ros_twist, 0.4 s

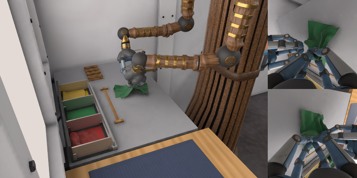R 457 -195 77, 8 61 -79, 77 47 44, 8, tips 0 -15 179, 14 0 179, 0 13 179, -14 -1 179. L 467 -125 76, -7 -60 -80, -64 64 -42, 2, tips 0 11 180, 7 0 182, -2 -10 181, -14 -3 180. Base. Camera 867 998 794, -29 -79 -54, -94 35 -2

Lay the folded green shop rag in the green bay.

right_twist: {linear: {x: -0.011, y: 0.033, z: 0.007}, angular: {x: 0.13, y: 0.00, z: -0.14}}
right_gripper: {position: 0.051}
right_thumb: {thumb_x: 0.000, thumb_y: -0.024, thumb_z: 0.002}
right_index: {index_x: 0.024, index_y: -0.001, index_z: -0.001}
right_middle: {middle_x: 0.002, middle_y: 0.025, middle_z: -0.001}
right_ring: {ring_x: -0.022, ring_y: -0.001, ring_z: -0.001}
left_twist: {linear: {x: -0.002, y: 0.001, z: -0.002}, angular: {x: 0.00, y: 0.00, z: 0.00}}
left_gripper: {position: 0.000}
left_thumb: {thumb_x: 0.000, thumb_y: 0.000, thumb_z: 0.000}
left_index: {index_x: 0.000, index_y: 0.000, index_z: 0.000}
left_middle: {middle_x: 0.000, middle_y: 0.000, middle_z: 0.000}
left_ring: {ring_x: 0.000, ring_y: 0.000, ring_z: 0.000}
cmd_vel: {linear: {x: 0.000, y: 0.000}, angular: {z: 0.000}}
